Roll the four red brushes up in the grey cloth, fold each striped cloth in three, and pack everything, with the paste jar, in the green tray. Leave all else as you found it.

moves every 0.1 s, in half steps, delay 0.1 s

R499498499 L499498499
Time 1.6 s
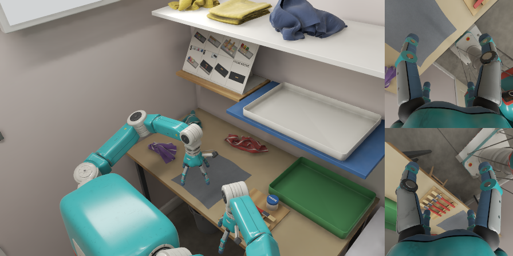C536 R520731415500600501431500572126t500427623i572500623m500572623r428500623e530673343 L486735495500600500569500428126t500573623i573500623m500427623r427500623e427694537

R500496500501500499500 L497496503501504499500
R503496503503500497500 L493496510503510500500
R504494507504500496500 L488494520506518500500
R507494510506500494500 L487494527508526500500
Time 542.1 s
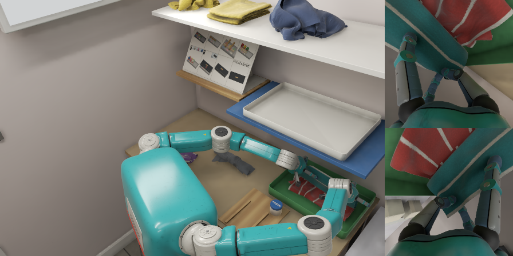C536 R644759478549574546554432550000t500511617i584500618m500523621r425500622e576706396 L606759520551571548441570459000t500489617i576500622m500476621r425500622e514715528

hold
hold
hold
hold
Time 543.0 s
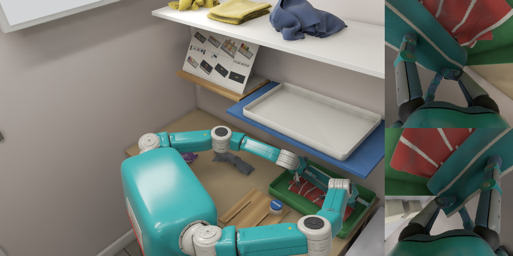C536 R645759478549574546554432550000t500511617i584500618m500523621r425500622e576706397 L607759520551571548441570459000t500489617i576500622m500476621r425500622e515716528

R514506514 L510506510
R512508513 L508506509499498499500
R507510507499500501500 L503510503
R500512503 L499514499499498501500
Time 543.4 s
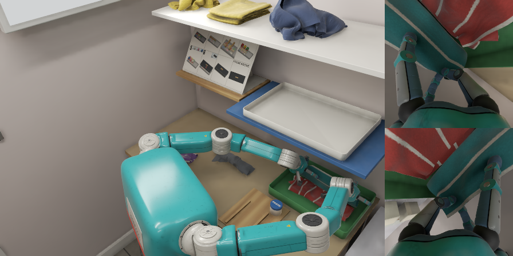C536 R647762481549574546554433550000t500511617i584500618m500523621r425500622e576709401 L608761522551572547442569457000t500489617i576500622m500476621r425500622e515717526

R492516494499500501500 L492516494497500503500
R485518487499500501500 L486516486496500504500
R481514483497500503500 L482512484496500504500
R479508481497500503500 L479508481493498504500
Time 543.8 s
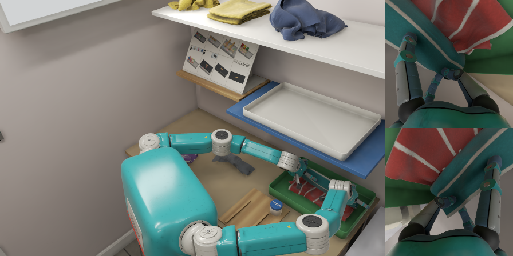C536 R645766479548576545555435551000t500511617i584500618m500523621r425500622e576710399 L606765520549575545440566455000t500489617i576500622m500476621r425500622e515719527

R478506480497500503500 L478506483493498504500
R478504480497500503500 L478506483496498504500
R479506481497500503500 L479506481497500503500e498510510
R479506481 L479504481499500501500e498512510
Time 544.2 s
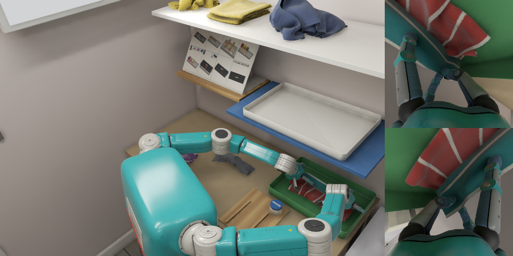C536 R641768475546578543557437553000t500511617i584500618m500523621r425500622e576708394 L602767515546578543439563452000t500489617i576500622m500476621r425500622e514720529

R479504484499500501500e499488484 L480502485499500501500
R483502486499500501500 L485502487499500501500
R487500490 L487500490
R492500491 L492500491
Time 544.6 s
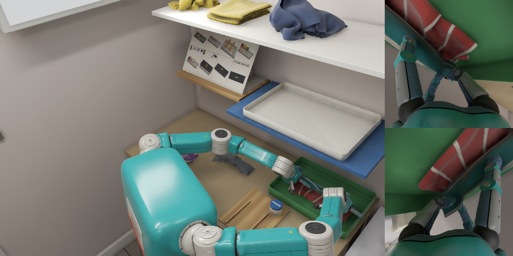C536 R637769472545578543557438553000t500511617i584500618m500523621r425500622e576706391 L598769513545579542438562451000t500489617i576500622m500476621r425500622e514721531

R494498494
hold
hold
hold
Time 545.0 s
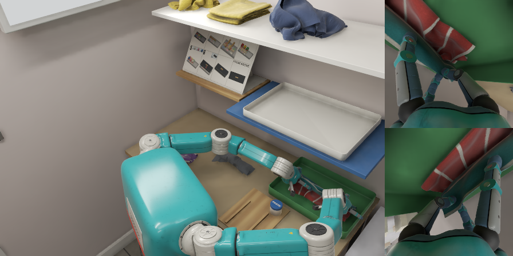C536 R637769471545578543557438553000t500511617i584500618m500523621r425500622e576706390 L598769512545579542438562451000t500489617i576500622m500476621r425500622e514721531

Rt500506495 L497496497t500494495m500517492
R496496499t500497500i503500498m500487495r494500497 L496494499t500503500i505500497m500514495r495500498
R494494497t500483504i504500497m500493499r488500494 L494494497t500517504i512500493m500507499r488500494
R494494494t500473506i509500493m500499502r483500489 L493494496t500529507i515500491m500501502r483500489
